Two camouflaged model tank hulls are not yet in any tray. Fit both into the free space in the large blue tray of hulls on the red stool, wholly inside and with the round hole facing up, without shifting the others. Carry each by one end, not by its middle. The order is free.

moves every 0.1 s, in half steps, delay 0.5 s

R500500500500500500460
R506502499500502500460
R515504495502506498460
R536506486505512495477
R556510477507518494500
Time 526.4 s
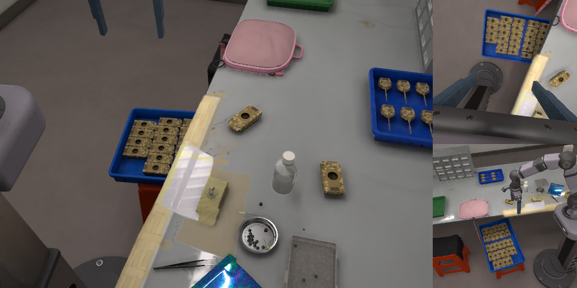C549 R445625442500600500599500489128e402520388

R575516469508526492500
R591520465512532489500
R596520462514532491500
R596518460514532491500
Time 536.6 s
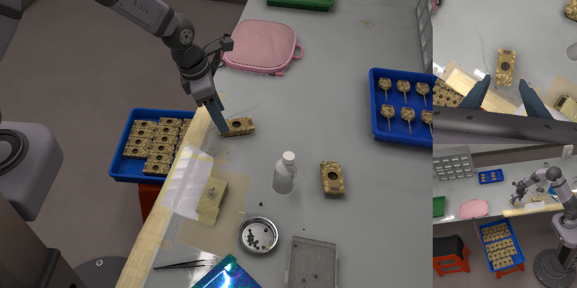C549 R498673416532595505515500401066e423555386

R500522500
R500514500
hold
hold
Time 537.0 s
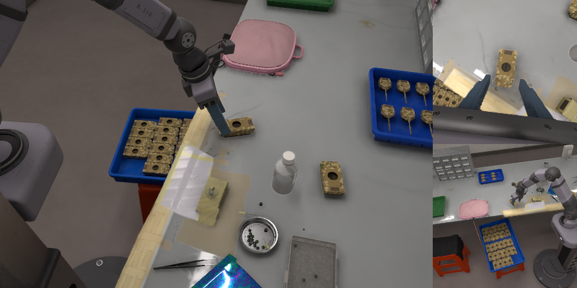C549 R499676416532595505516500401066e425557387

hold
R500500500500500500474
hold
hold
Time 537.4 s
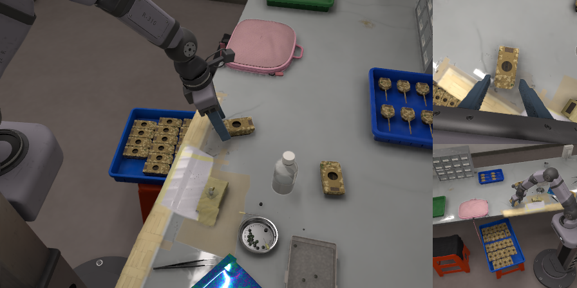C549 R499681416532595505516500401066e428559388

hold
hold
hold
R498488498500498500500
R496474499500496500500
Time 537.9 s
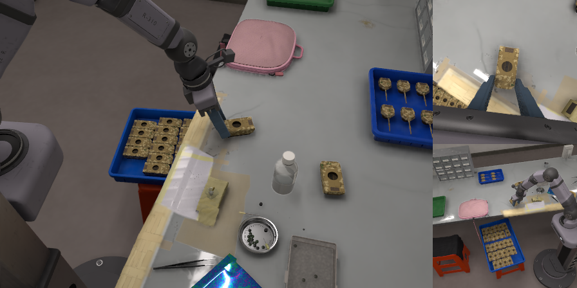C549 R499681417532595505516500401045e428559388

R491452496500492500500
R485434495500488500500
R472418502500478500500
R456416512498470500500
R434434533498460500500
R414458554498450502500
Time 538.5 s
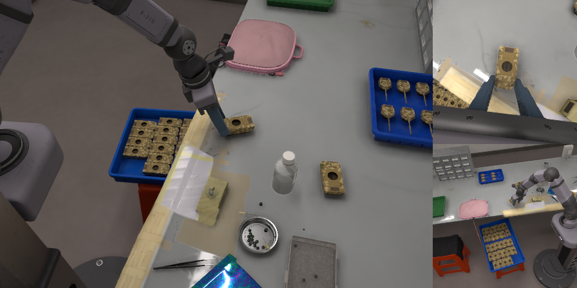C549 R498678416532595505518500402045e426558387

R400480566498446502500
R395496571500444500500
R393502569500444500500
R390502566500444502500
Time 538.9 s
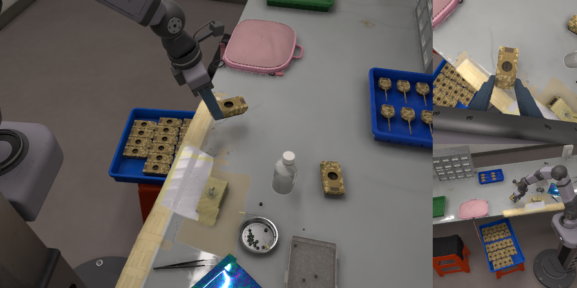C549 R492662417531594510533499406045e415549381

R387502563501442504500
R386502559501442504500
R391508551500444502500
R399518543500446502500
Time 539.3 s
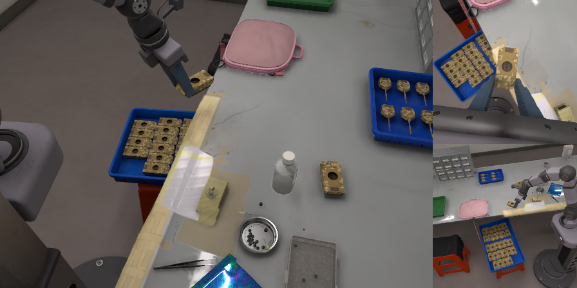C549 R471656430525595520567498425045e402544379

R414542538498442502500
R429568532497438503500
R446592525496438501500
R463608519498438498500
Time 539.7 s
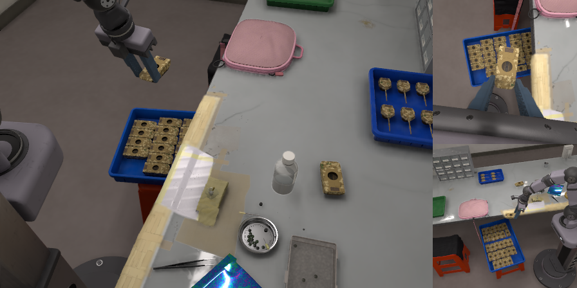C549 R446656442514595528592498460045e394542377

R478618511498440498500
R491620506496444499500
R498620502498448498500
R502620502498450500500
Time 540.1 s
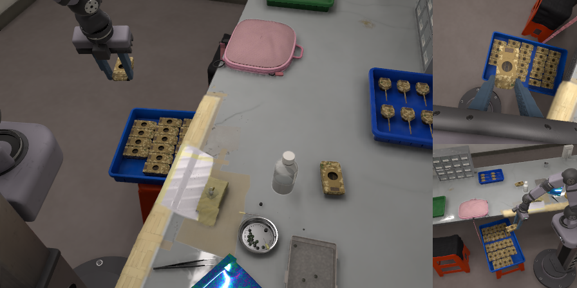C549 R427665450500596529600499503045e396544383

R502620502500450500500
R502622502500450500500
R502622500500450502500
R502622500503448503500
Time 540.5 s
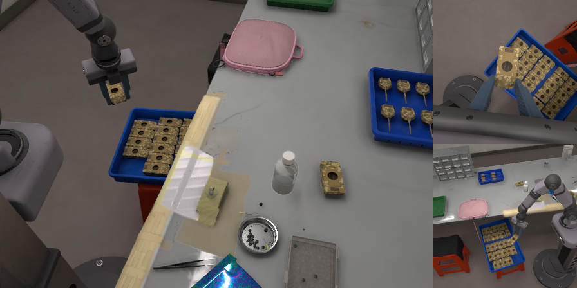C549 R421690453489597523588499547045e408555402

R502620500505450503500
R502614502505454503500
R502598502505460503500
R500578500503466503500
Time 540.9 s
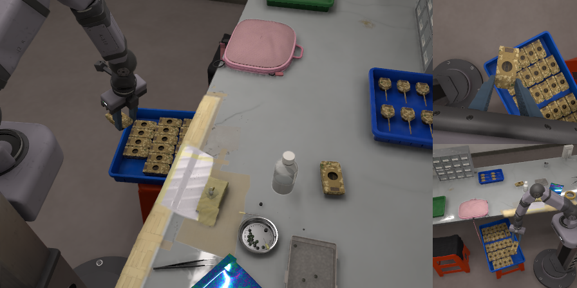C549 R421716453480597515564501576045e420576418

R500552500503478503500
R500532500502488502500
R502514500502494500500
hold
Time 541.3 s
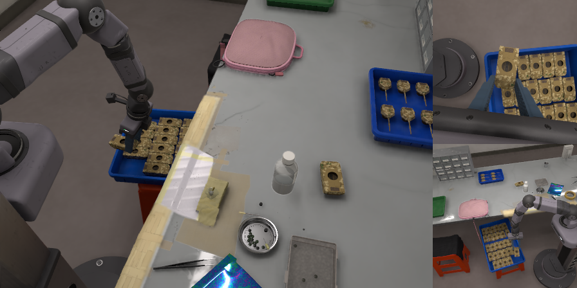C549 R421743452472596508531501595045e426603425

hold
hold
R500510498
R497522497
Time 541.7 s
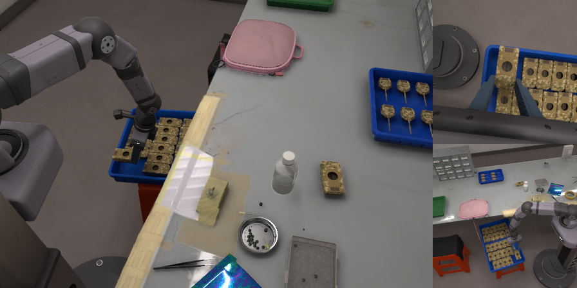C549 R421756452468595504513500599045e427617426

R495536495
R495542495500502500500
R495540495
R498530498
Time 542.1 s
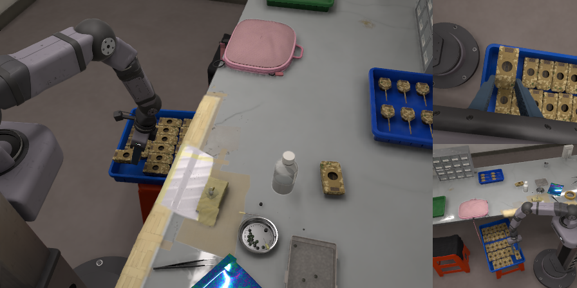C549 R421757452469595504512500599045e427618426

R500526500
R500526500
R500526500
R500524500
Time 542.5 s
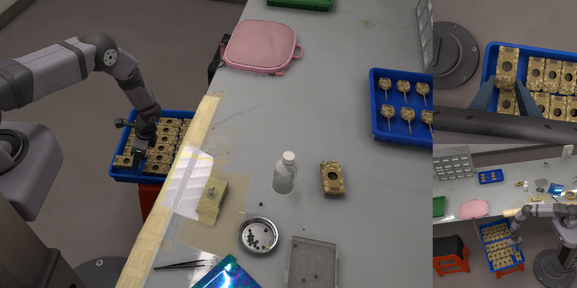C549 R420765451468595504513500599045e427624426

R500522500
R500518500
R500510500
hold
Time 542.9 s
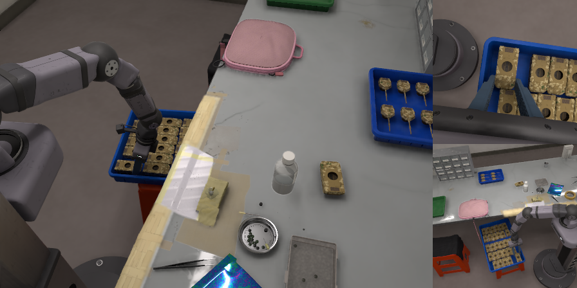C549 R420771451468595504513500599045e426631425

hold
R500500500500500500510
R500500500500500500504
hold
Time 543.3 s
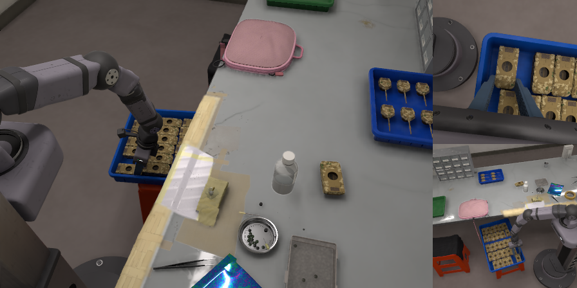C549 R420775451468595504513500599045e425637424

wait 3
R500498500
R498490500
R497482503
R491474512
R485472524
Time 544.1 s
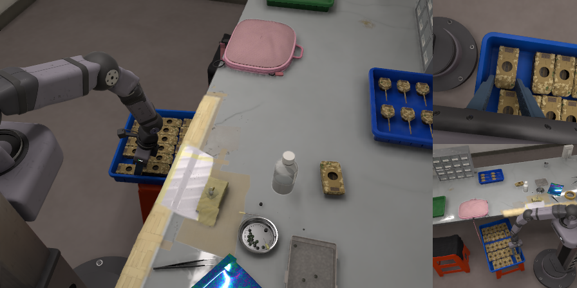C549 R420775451468595504513500599049e425637423

R478482538
R474494547
R478498540
R487500525
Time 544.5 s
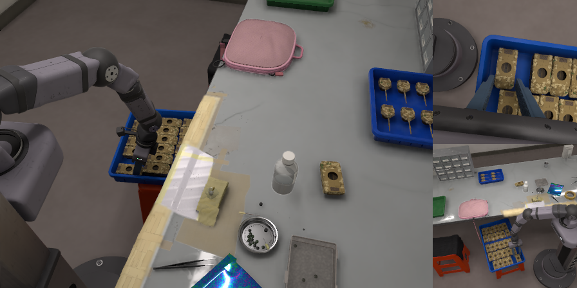C549 R419772451468595504513500599049e426635424

R494500512500500502500
hold
R500500500
hold
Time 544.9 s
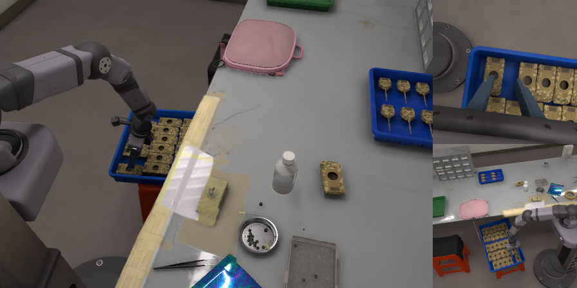C549 R414769460469595504513500599049e421632428

R500500500500500500460
R500500500500500500460
R500500500500500500465
hold
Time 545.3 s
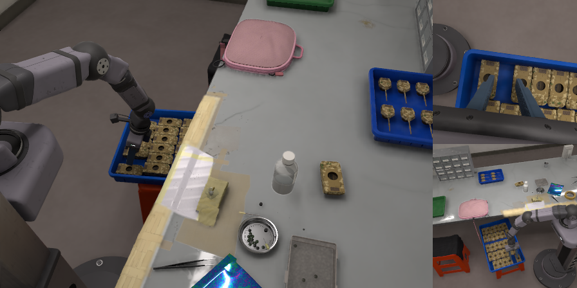C549 R413769462468595504513500599049e419633429

hold
hold
hold
R500508500
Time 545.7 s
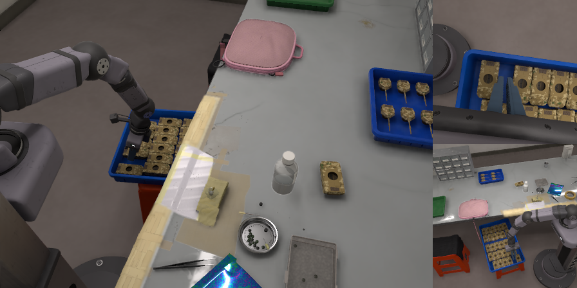C549 R413769462468595504513500599008e419633429

R502516500
R501524496
R499524494
R498516490
R499506486
R498502482
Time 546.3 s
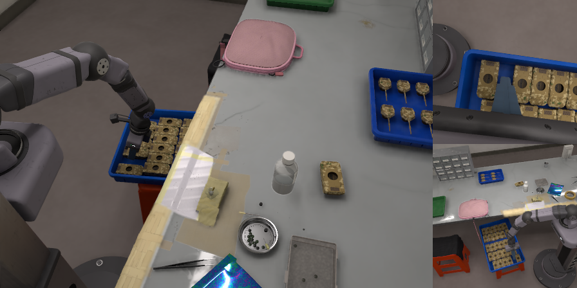C549 R413770462468595504513500599000e419634428

R496500484
R497500486
R499500488
R500500492
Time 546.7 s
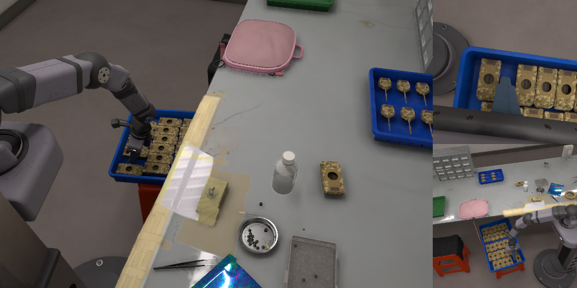C549 R413774461468595504513500599000e419639427

hold
hold
R498488502
R499474506
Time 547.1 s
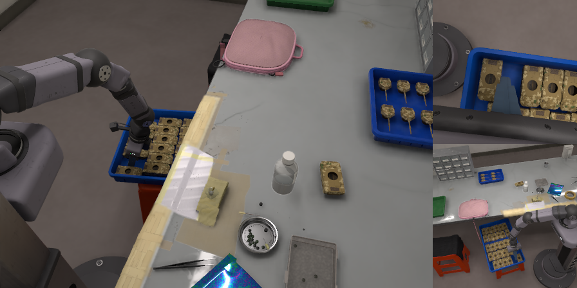C549 R412775457468595504513500599000e420637427

R502452508500506498500
R499432506500514498500
R499406504500524498500
R498388500497532497500
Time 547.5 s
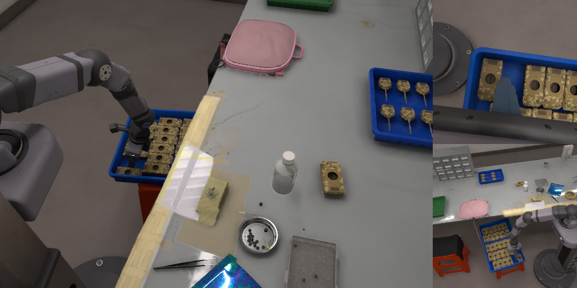C549 R412774456468595504513500599000e420637427

R500380500497536497500
R498378498498538498500
R497376497498538498500
R497376497500538500500
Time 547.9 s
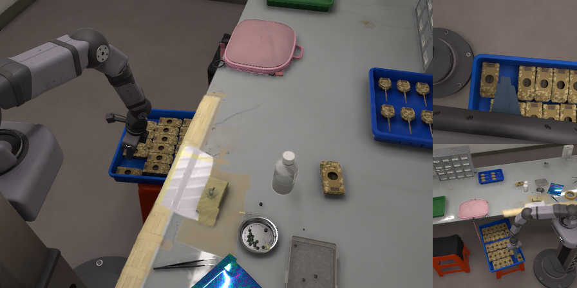C549 R412762458470595506520500598000e421625429

R498376498500538500500
R498376498500538502500
R496378499500538502500
R497378497501540504500
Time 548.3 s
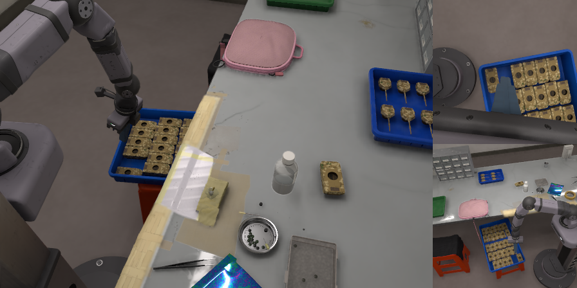C549 R413735458475596513547500588000e420597428

R502376498501540504500
R507376496501540504500
R518380490501544504500
R535386484500548502500
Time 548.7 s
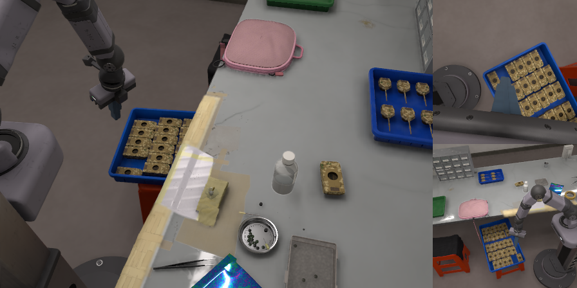C549 R413707458481596521570498571000e413571418

R560398474498554502500
R583414467496558501500
R602438461496558499500
R613460456496554499540
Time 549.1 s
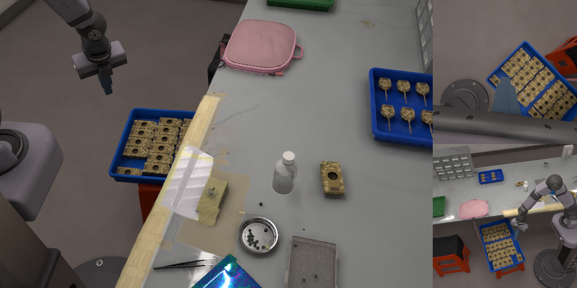C549 R414680457487595528589498546000e402552400

R620480452497552497540
R624494449497550495540
R624500449497548495540
R624502449497546495530
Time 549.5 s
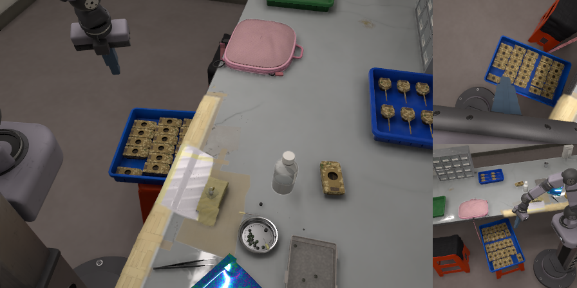C549 R428659452499595531600499506000e395543382

R623502447499546494500
R623502445501546494500
R623502445501546494500
R621502444501546496500
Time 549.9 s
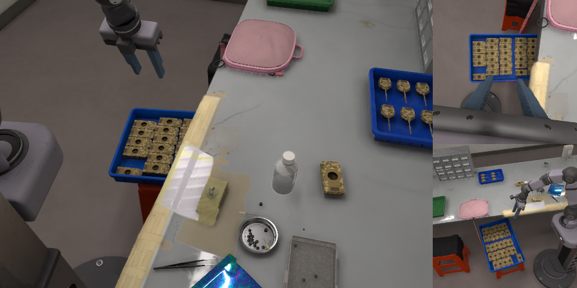C549 R454654441512595528594497467070e397543379

R620502442501546496500
R620500440501546496500
R618500441501546496500
R618502441503546495500
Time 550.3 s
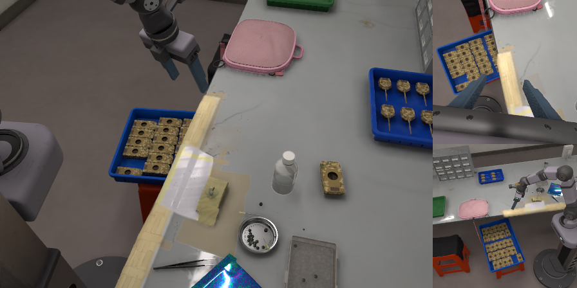C549 R481654430524595522577495437085e407546380

R617502439503546493500
R615502437503546493500
R613504439503546493500
R610512442505544493500
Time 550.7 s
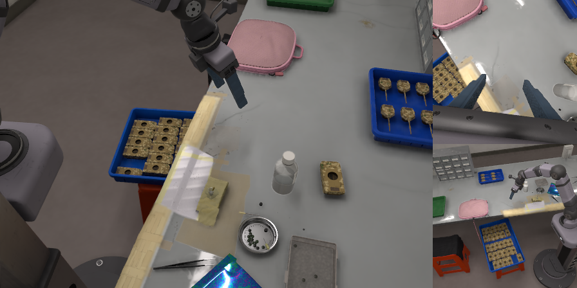C549 R507654418532594513551495414085e419552382

R596534454505542493500
R577556468503540493500
R552568484503532493500
R530566495501522494500
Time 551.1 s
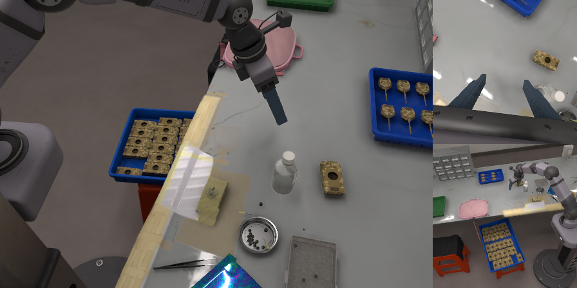C549 R532655405538593503518496402085e434563381

R515550501501514496500
R509532504500508498500
R505516503
hold
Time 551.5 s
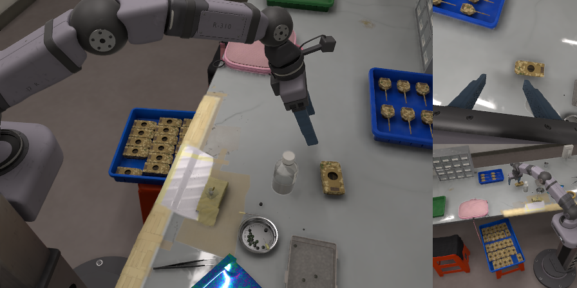C549 R551663397541591494486499401085e448582382

hold
hold
R500510500
R500520500
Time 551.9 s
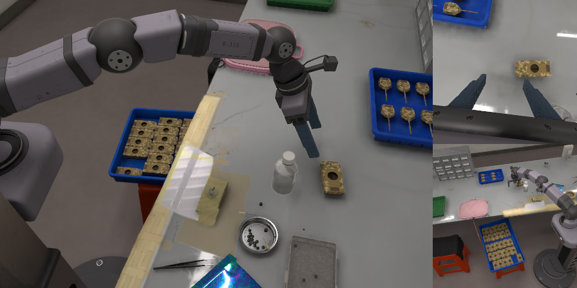C549 R555673397542590490477500403085e452593384

R502530500
R504536499
R505532497
R506522499
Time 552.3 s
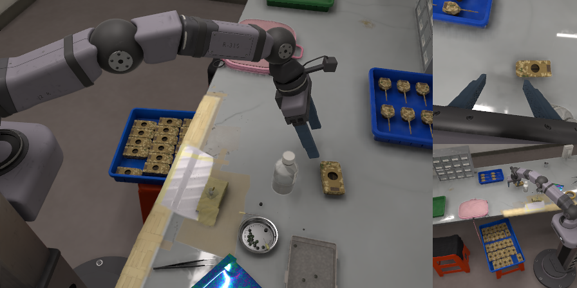C549 R555673397542590490477500403085e453594384

R502512500
hold
hold
hold
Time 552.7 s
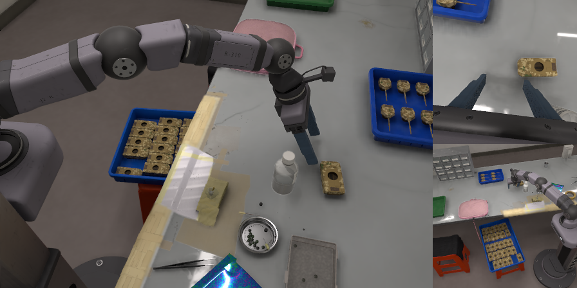C549 R555680397542590490477499403085e453597384

R510500500501500496500
R523500501498498492500
R533500499497496488500
R541498499496494484500
R544498494496494480500
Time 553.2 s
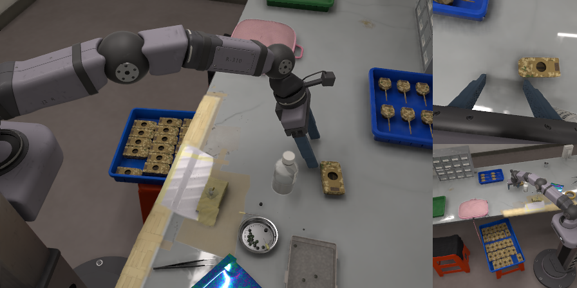C549 R555682396542590490477500403085e454600384

R545498490496494480500
R541498482496494482500
R540498477496494482500
R535498472498494484500
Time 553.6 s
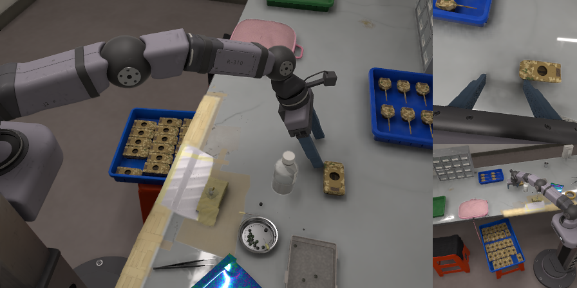C549 R560682397547588490479500402085e455602384

R530500471499494488500
R526498470498496490500
R522496470498496490500
R511474483
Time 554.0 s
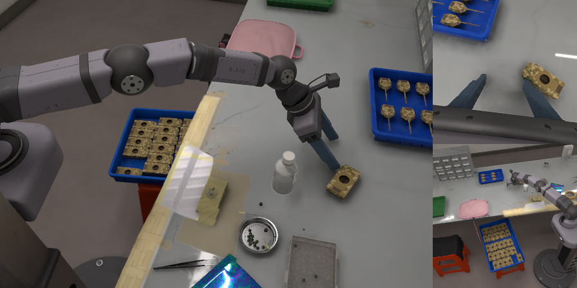C549 R569682395559580490483500401085e455606383

R498456492500498500500
R483454487500494508500
R468468468500490516500
R459482446499486525500
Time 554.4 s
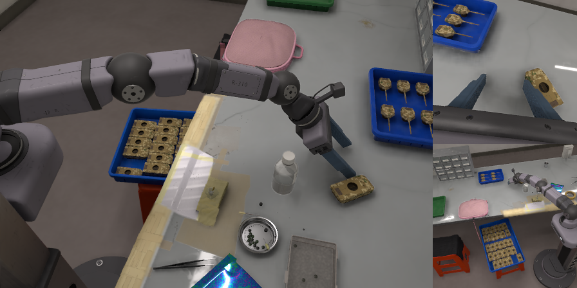C549 R576682388566574492487500401085e457608380

R452492435500484529481
R453496439502482526500
R457498446503484524500
R470498460502488518500
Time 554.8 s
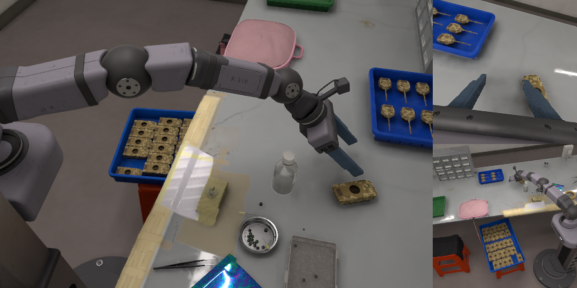C549 R576674385567574493490500400085e456601377

R482500475501492512500
R491500488
hold
hold
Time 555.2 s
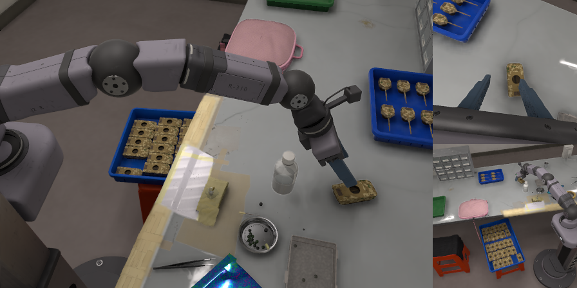C549 R567672372552585500502499400066e455594368

hold
R505508497500494498500
R513514493499488496500
R515524493502488498500
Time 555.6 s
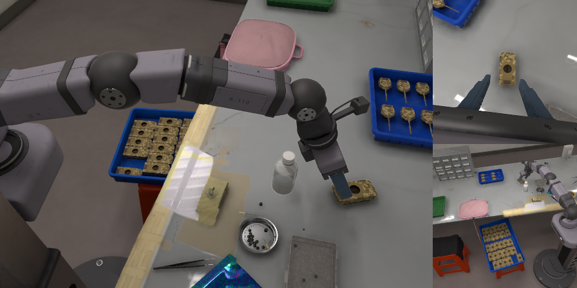C549 R562671365544590504508500400066e455595364

R511532493502490498500
R505532497500494498500
R502522500
R500512502
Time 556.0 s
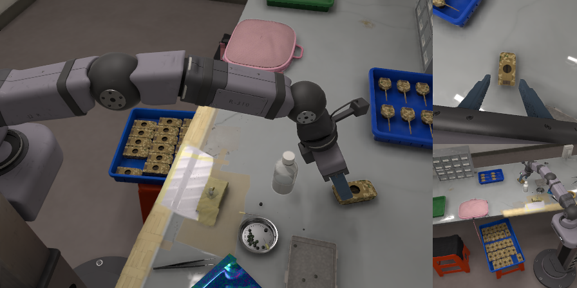C549 R563672365545589505511500401066e456596363

R500504500
hold
hold
R500500500500500500474
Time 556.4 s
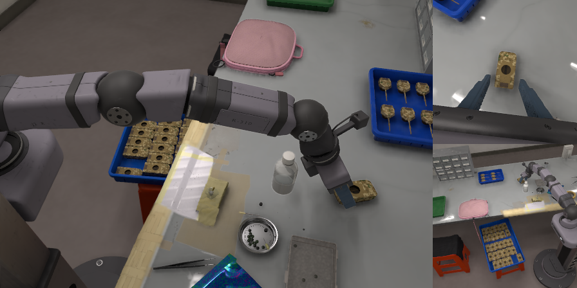C549 R565678364545589508517500402066e457603361

hold
hold
hold
hold
hold
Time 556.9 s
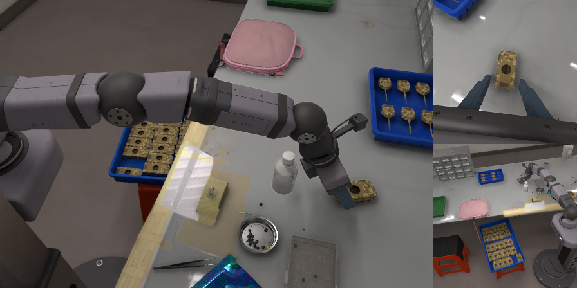C549 R565679364546589508517500402066e457604361

R498490500
R497476503
R494456510500498500500
R488444521498496500500
R482442549494490501500
R476450575490482502500
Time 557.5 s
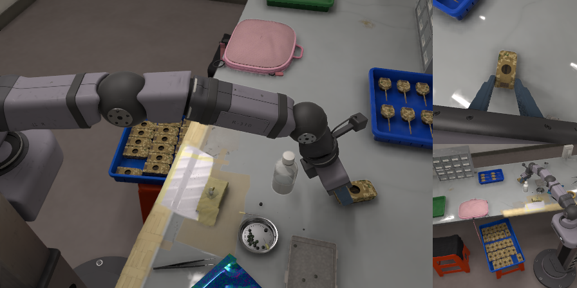C549 R565679364545589508517500402045e457604361

R472462594488478503500
R466470602488474503500
R455476600488472503500
R444478595490470502500
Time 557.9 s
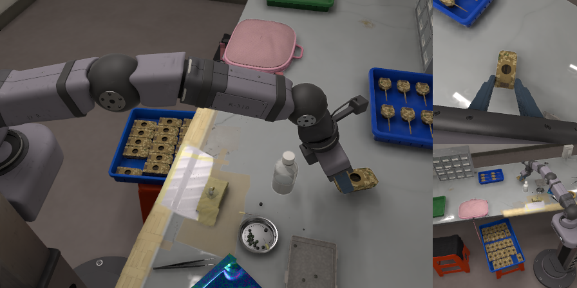C549 R563669367546589508520499402045e456596363

R425482587491466504500
R409488580491464504500
R399494572493464504500
R393496563495464503500
